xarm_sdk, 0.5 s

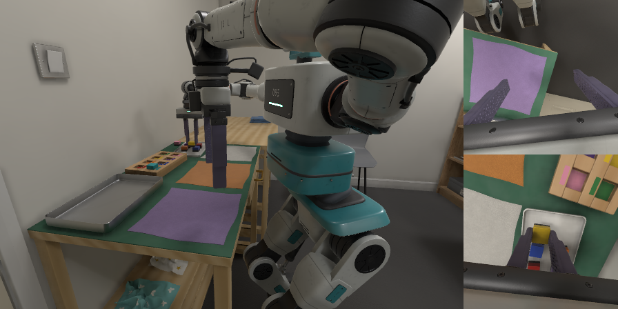R 380 -496 74, 0 0 -100, 95 -31 0, 31. L 350 175 183, 0 0 -100, 0 100 0, 128. Base. Camera 403 622 357, -19 -93 -31, -98 20 -1
right.set_servo_cartesian([379.5, -496.4, 73.5, 179.8, 0.0, 71.7])
right.set_gripper_position(209)
left.set_servo_cartesian([349.6, 174.8, 182.7, 180.0, 0.0, -180.0])
left.set_gripper_position(850)
base.move(0.0, 0.0, 0.0)

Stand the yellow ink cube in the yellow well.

right.set_servo_cartesian([446.7, -452.5, 106.2, 180.1, 0.0, 67.9])
right.set_gripper_position(177)
left.set_servo_cartesian([349.7, 174.9, 182.6, 180.0, 0.0, -180.0])
base.move(-0.1, 0.0, 0.0)
